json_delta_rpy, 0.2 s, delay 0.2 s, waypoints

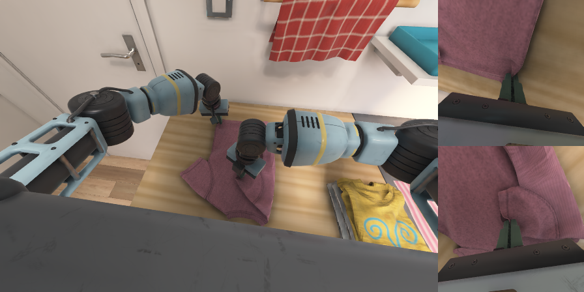R 418 -35 22, 0 1 -100, -55 -83 -1, 2. L 666 79 18, 21 -17 -96, 2 99 -17, 3. Base. Head 8 55. Camera 170 10 535, 57 8 -82, 14 -99 0

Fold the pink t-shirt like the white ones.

{"right": {"position": {"x": 0.0, "y": 0.3, "z": 9.0}, "rotation": {"roll": 0.0, "pitch": 0.0, "yaw": -0.1}, "grip": 0.01}, "left": {"position": {"x": -0.1, "y": -0.6, "z": -0.7}, "grip": 0.05}, "base": {"forward": 0.1, "left": -0.9, "turn_left": 0.1}, "head": {"pan": 0.2, "tilt": -0.7}}
